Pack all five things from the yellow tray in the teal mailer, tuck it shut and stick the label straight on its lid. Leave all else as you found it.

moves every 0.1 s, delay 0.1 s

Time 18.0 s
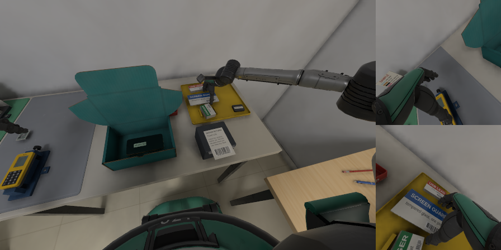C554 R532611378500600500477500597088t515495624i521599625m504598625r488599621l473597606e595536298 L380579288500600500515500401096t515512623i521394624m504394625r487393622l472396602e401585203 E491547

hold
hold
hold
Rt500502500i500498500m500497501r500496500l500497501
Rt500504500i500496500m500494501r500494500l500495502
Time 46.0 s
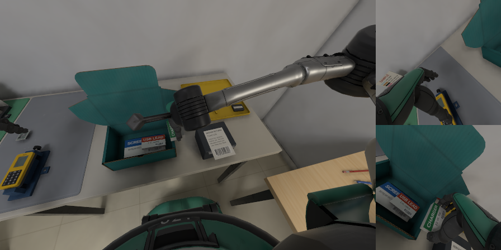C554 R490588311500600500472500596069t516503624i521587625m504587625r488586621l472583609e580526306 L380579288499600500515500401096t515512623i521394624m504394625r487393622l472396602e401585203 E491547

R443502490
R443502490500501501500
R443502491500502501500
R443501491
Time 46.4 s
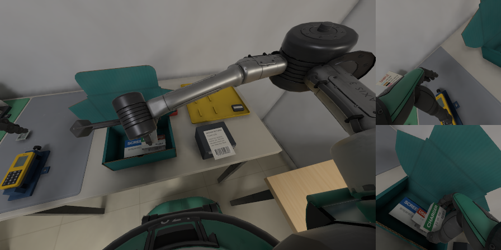C554 R467589308500600500475501597069t516503624i521587625m504587625r488586621l472583609e554528310 L380579288499600500515500401096t515512623i521394624m504394625r487393622l472396602e401585203 E491547

R455501492501501500500
R476500495
hold
R502499501500500501500
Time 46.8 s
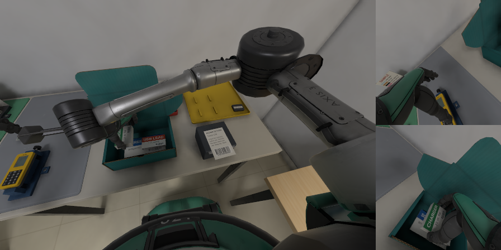C554 R450589305501600500477500597069t516503624i521587625m504587625r488586621l472583609e536529307 L380579288500600500515500401096t515512623i521394624m504394625r487393622l472396602e402585203 E491547

hold
R500503500
R498516500e498512499
R497530500e497529498
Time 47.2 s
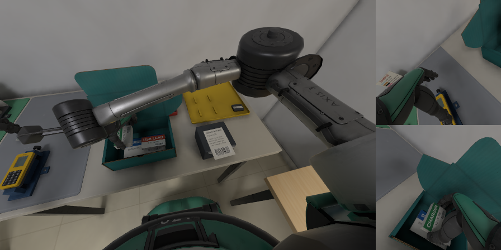C554 R450590305500600500477500597069t516503624i521587625m504587625r488586621l472583609e536529307 L380579288500600500515500401096t515512623i521394624m504394625r487393622l472396602e401585203 E491547

R497537499500501500500e498542496
R497536499e499544494
R498526499e501533494
R499517499e502521495
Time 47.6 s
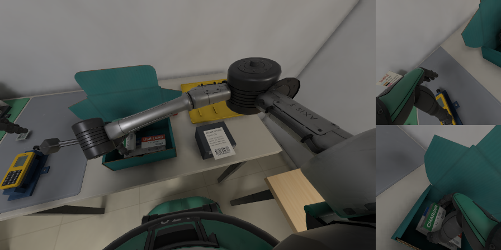C554 R448603305500600500477500597069t516503624i521587625m504587625r488586621l472583609e535543305 L380579288500600500515500401096t515512623i521394624m504394625r487393622l472396602e401585203 E491547

R500507500
hold
hold
hold
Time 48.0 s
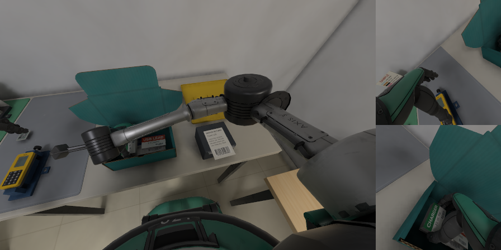C554 R448608305500600500477500597069t516503624i521587625m504587625r488586621l472583609e535548304 L380579288500600500515500401096t515512623i521394624m504394625r487393622l472396602e401585203 E491547

R500500500t501509501i499495500m500497500r500499500
Rt500503500i500498500m500499500
Rt500499500i500501500m500501500r500501500
R500499499t500499500m500502500r500502500l500502500
Rt500499500i500502500m500502500r500503500l500503500
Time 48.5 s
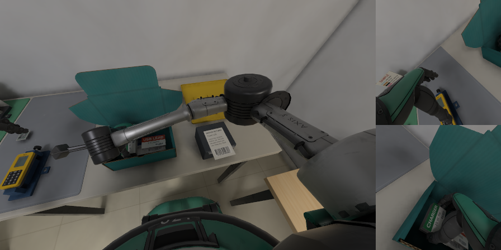C554 R448608305500600500477500597072t516501624i521588625m504588625r487587621l472583609e535548304 L380579288500600500515500401096t515512623i521394624m504394625r487393622l472396602e401585203 E491547

Rt500498500i500503500m500503500r500503500
Rt500495500i500507500m500507500r500507500l501504500
Rt500496500r500507500l501508498
Rt499499500
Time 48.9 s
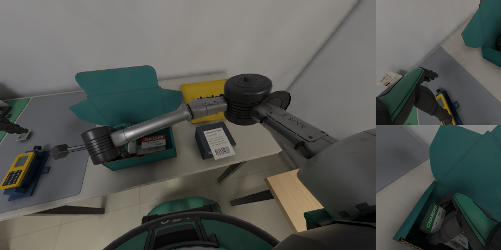C554 R448607305500600500477500597081t516497624i521593625m504594625r487592622l473589609e535548304 L380579288500600500515500401096t515512623i521394624m504394625r487393622l472396602e401585203 E491547

Rl499507497
Rr500501500l499504499
Rl500501500
R501497500
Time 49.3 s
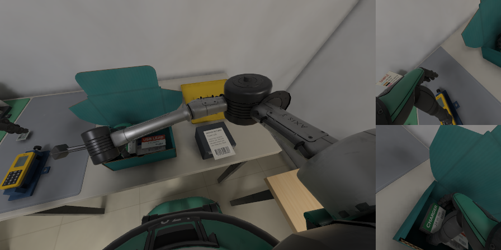C554 R448607305500600500477500597083t515497624i521595625m504596625r487596621l472596606e535548304 L380579288500600500515500401096t515512623i521394624m504394625r487393622l472396602e401585203 E491547

R501485500l500501500
R501471500
R505460501
R513459502
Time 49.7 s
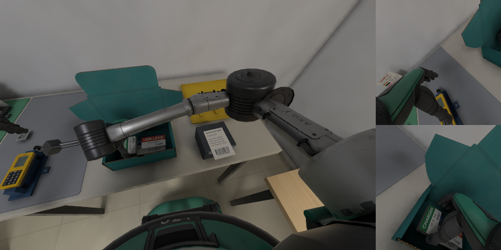C554 R448600305500600500477500597083t515497624i521595625m504596625r487596622l473596607e536546305 L380579288500600500515500401096t515512623i521394624m504394625r487393622l472396602e401585203 E491547

R529469505e528489509
R544483508500501500500e543496509
R555494510e554499507
R558497510e558497503
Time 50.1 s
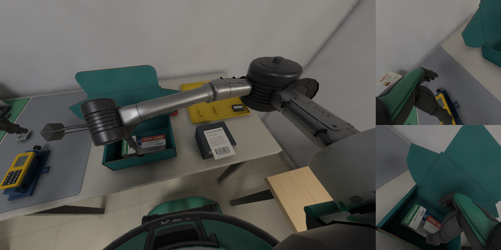C554 R461589307500600500478500598083t515497624i521595625m504596625r487596622l473596607e546541308 L380579288500600500515500401096t515512623i521394624m504394625r487393622l472396602e401585203 E491547

R559498510500501500500e562496498
R559498510e562496492
R559499510500502499500
R558499510
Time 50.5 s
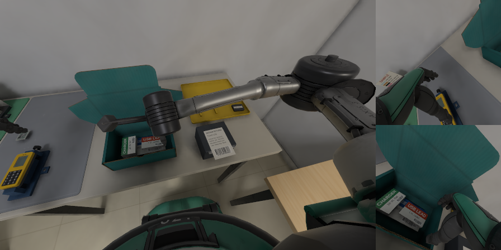C554 R485588311499600501479499598083t515497624i521595625m504596625r487596622l473596607e570539308 L380579288500600500515500401096t515512623i521394624m504394625r487393622l472396602e401585203 E491547

R558499510498501499500
R558498511497501498500
R558498511494501496500
R558498512492501496500
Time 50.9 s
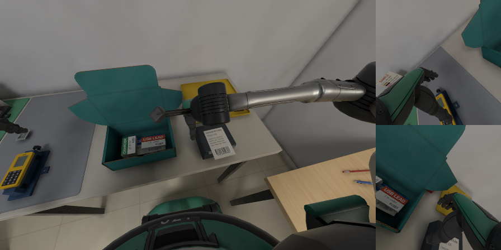C554 R508588315501600498481502598083t515497624i521595625m504596625r487596622l473596607e595537298 L380579288500600500515500401096t515512623i521394624m504394625r487393622l472396602e401585203 E491547

R556500514493501498500
R554502517497502500500
R549506523503502502500
R545509529508501503500
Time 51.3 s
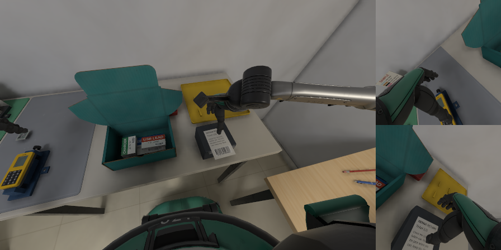C554 R530588320502600491483509598083t515497624i521595625m504596625r487596622l473596607e614534280 L380579288500600500515500401096t515512623i521394624m504394625r487393622l472396602e401585203 E491547

R541513535508501502500
R538515540505501501500
R536517544502501500500
R535518545501501500500
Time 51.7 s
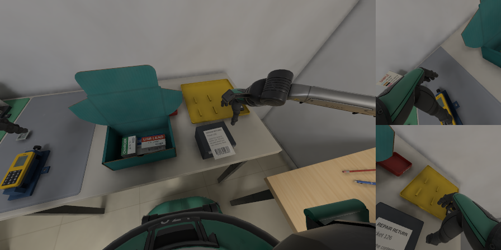C554 R546593335500600499484501599083t515497624i521595625m504596625r487596622l473596607e622533266 L380579288500600500515500401096t515512623i521394624m504394625r487393622l472396602e401585203 E491547

R535517544501502500500
R535517544
R535517544
R532516541500501500500
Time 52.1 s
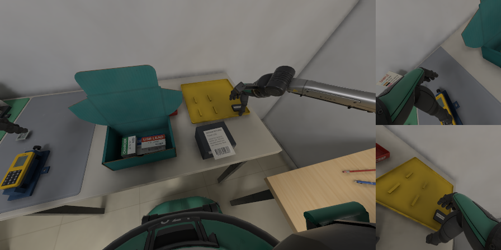C554 R561600352500600500485500599083t515497624i521595625m504596625r487596622l473596607e622534267 L380579288500600500515500401096t515512623i521394624m504394625r487393622l472396602e401585203 E491547

R521510527e495500510
R508504511
hold
hold
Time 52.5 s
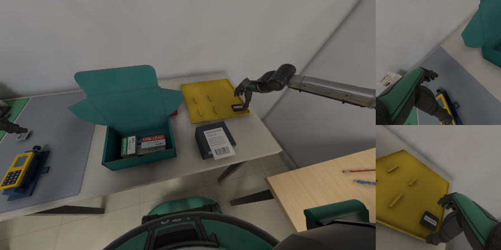C554 R568604361500600500486500599083t515497624i521595625m504596625r487596622l473596607e620535270 L380579288500600500515500401096t515512623i521394624m504394625r487393622l472396602e401585203 E491547

hold
hold
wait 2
R499500500
hold
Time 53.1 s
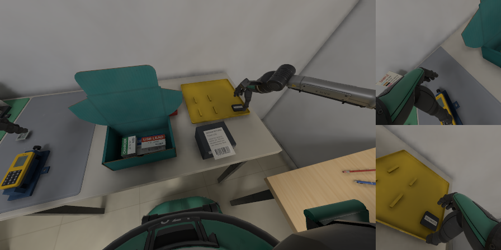C554 R568604361500600500486500599083t515497624i521595625m504596625r487596622l473596607e620535270 L380579288500600500515500401096t515512623i521394624m504394625r487393622l472396602e401585203 E491547

hold
hold
R500502500t500506500i500494500m500494500r500494500l500495502
R500503500t500512500i500488500m500489500r500489500l500489503
R500505500t500512500i500488500m500488500r500488500l500489502
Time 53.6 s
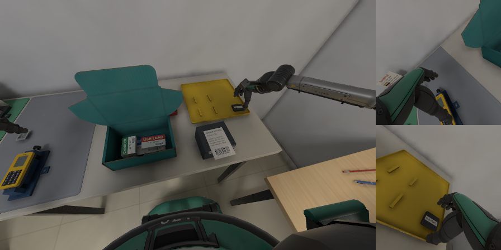C554 R568605362500600500486500599077t515501624i521592625m504593625r487593622l473593608e620535271 L380579288500600500515500401096t515512623i521394624m504394625r487393622l472396602e401585203 E491547

R500504500t500502500i500499500m500499500r500494500l500497500
R500505500t500507500i500497500m500498500r500496500l500499499
R501504500t500504500i500497500m500496500
R500505500t500502500i500498500m500498500
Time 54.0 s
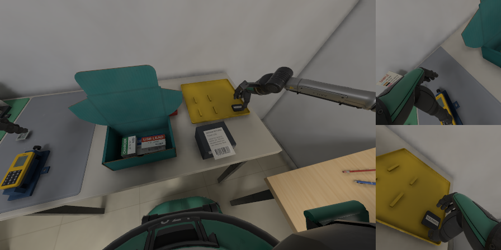C554 R568607362500600500486500599060t515510624i521584625m504586625r487583622l473585609e620535271 L380579288500600500515500401096t515512623i521394624m504394625r487393622l472396602e401585203 E491547

R500504500t500506500i500495500m500496500
R500505500t500501500i500499500m500499500
R501505500t500506500i500497500m500498500
R500512500t500498500i500501500
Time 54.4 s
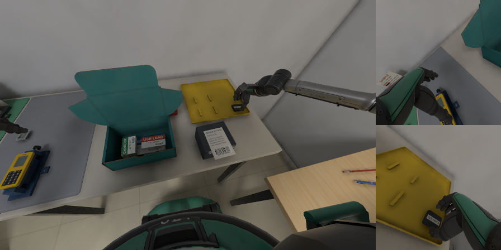C554 R568609362500600500486500599052t515514624i521580625m504582625r487582622l473584609e620536271 L380579288500600500515500401096t515512623i521394624m504394625r487393622l472396602e401585203 E491547

R500517501
R500514500
hold
Rm500501500
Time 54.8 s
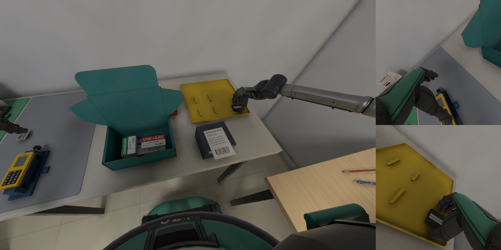C554 R568613362500600500486500599052t515513624i521581625m504581625r487582622l473584609e619537273 L380579288500600500515500401096t515512623i521394624m504394625r487393622l472396602e401585203 E491547

Rt500499500
hold
Rt500505500i500495500m500495500r500495500l500496500
hold
Rr500495500l500496500
R501503500i500495500m500495500r500495500l500496500
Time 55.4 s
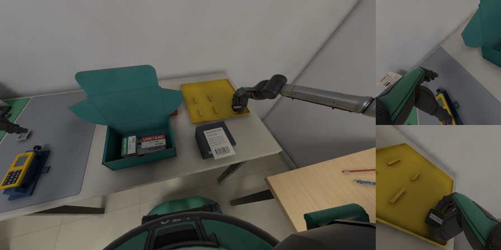C554 R568613362500600500486500599048t515515624i521578625m504577625r487578622l473580609e619537273 L380579288500600500515500401096t515512623i521394624m504394625r487393622l472396602e401585203 E491547

Rt500504500i500495500r500495500
Rt500504500i500495500m500496500r500495500l500496500
Rt500505500i500494500m500496500r500495500l500496500
Rt500505500i500494500m500496500r500495500l500496500
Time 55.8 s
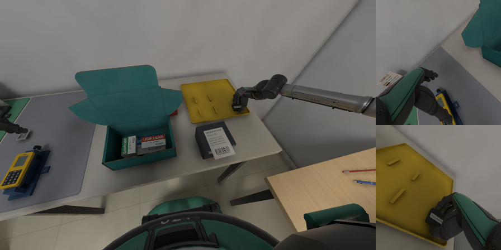C554 R568613362500600500486500599042t515516624i521575626m504572625r487572622l473576609e619537273 L380579288500600500515500401096t515512623i521394624m504394625r487393622l472396602e401585203 E491547

Rt500501500i500494500m500501500r500495500l500496500
Ri500494500m500501500r500498500l500496500
Rt500503500i500498500m500499500l500494500
Rt500509499i499497499m500497500
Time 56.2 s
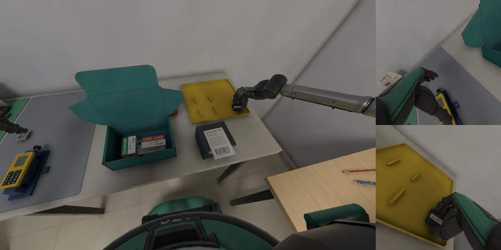C554 R568613362500600500486500599040t515516625i521571626m504572625r487569622l473571609e619537273 L380579288500600500515500401096t515512623i521394624m504394625r487393622l472396602e401585203 E491547

Rt501513498i499495498m500496499r500498500
Rt501515497i500493498r500498499
R501499500t501514498
R500492500i500493499m500497499r500498499
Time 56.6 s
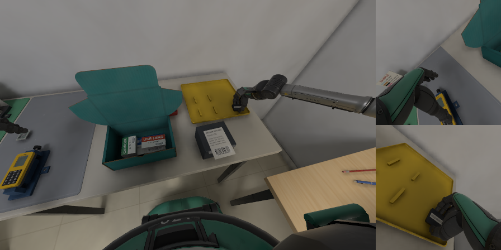C554 R568613362500600500486500599038t515518624i521571625m504570625r487569622l473567609e619537273 L380579288500600500515500401096t515512623i521394624m504394625r487393622l472396602e401585203 E491547

R498480498
R495466495
R486463486
R473470476
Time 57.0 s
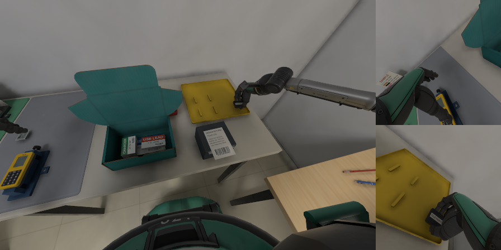C554 R567604361500600500486500599037t516518624i521571626m504570625r487569621l473567609e620536271 L380579288500600500515500401096t515512623i521394624m504394625r487393622l472396602e401585203 E491547

R464480467500499500500
R460483464
R459483463500498500500
R459483463t499513498m501496499
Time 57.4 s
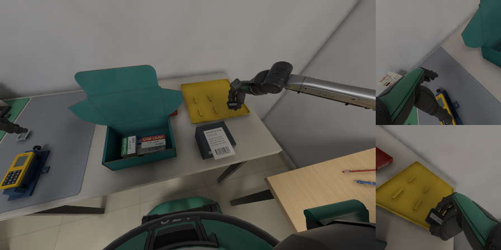C554 R553595348500600501485499599037t516518624i521571626m504570625r487569621l473567609e621534269 L380579288500600500515500401096t515512623i521394624m504394625r487393622l472396602e401585203 E491547

R459484463499498500500e492498513
R458486464e490497518
R457488467
R454491471500499500500
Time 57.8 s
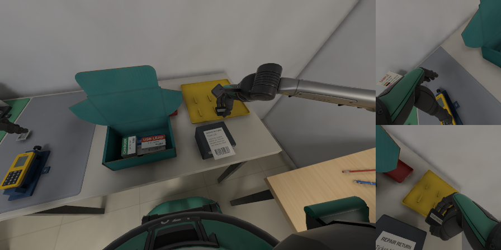C554 R536589334500600500483500599037t515518624i521571626m504570625r487569621l473567609e619534273 L380579288500600500515500401096t515512623i521394624m504394625r487393622l472396602e401585203 E491547

R451495475500498500500
R448499478
R447501481499498500500
R446502483e451505540
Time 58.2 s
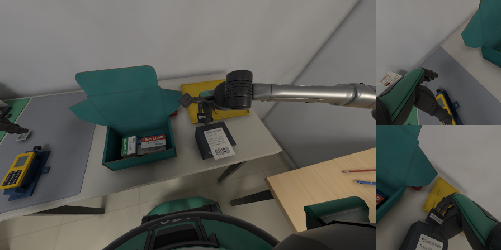C554 R516588324500600500481500598037t515518624i521571626m504570625r487569621l473567609e608536287 L380579288500600500515500401096t515512623i521394624m504394625r487393622l472396602e401585203 E491547

R445502483
R445502483500498500500
R445502482
R446503482
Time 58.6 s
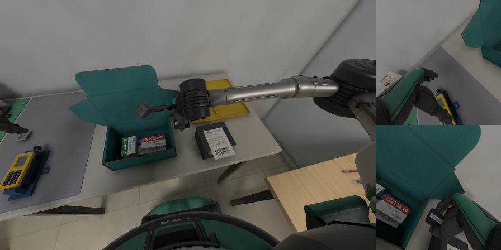C554 R494588317500600500479500598037t515518624i521571626m504570625r487569621l473567609e587538302 L380579288499600500515500401096t515512623i521394624m504394625r487393622l472396602e401585203 E491547

R446502482500499501500
R445502483500498501500
R456501486
R477501492
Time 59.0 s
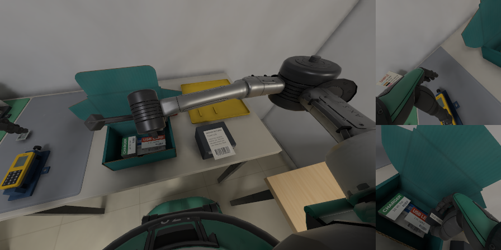C554 R472590311500600500477500597037t515518624i521571626m504570625r487569621l473567609e563540309 L380579288499600500515500401096t515512623i521394624m504394625r487393622l472396602e401585203 E491547

hold
hold
hold
hold
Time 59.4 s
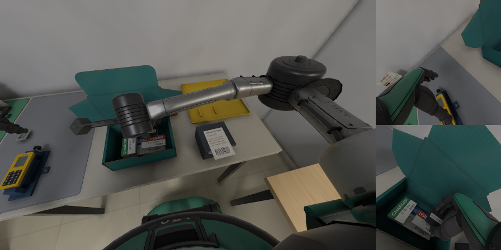C554 R469590310500600500477500597037t515518624i521571626m504570625r487569621l473567609e557540309 L380579288499600500515500401096t515512623i521394624m504394625r487393622l472396602e401585203 E491547

R499514500
R499528500
R500536499
R500531499
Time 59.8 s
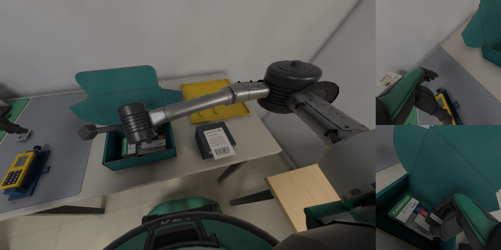C554 R469597310500600500477500597037t515518624i521571626m504570625r487569621l473567609e557543309 L380579288500600500515500401096t515512623i521394624m504394625r487393622l472396602e401585203 E491547

R500523499
R500515500
R500508500
hold
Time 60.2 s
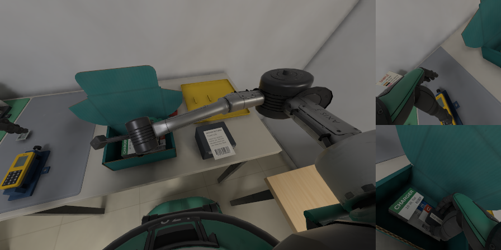C554 R469606309500600500477500597037t515518624i521571626m504570625r487569621l473567609e557547308 L380579288500600500515500401096t515512623i521394624m504394625r487393622l472396602e401585203 E491547

hold
R500499500
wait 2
Rt499510498i500495499m499497499r501499500
Rt500503500i500498500m500499500
Rt500499500i500501500m500501500r500501500l500501500
R500499500t500499500r499501500l500502500
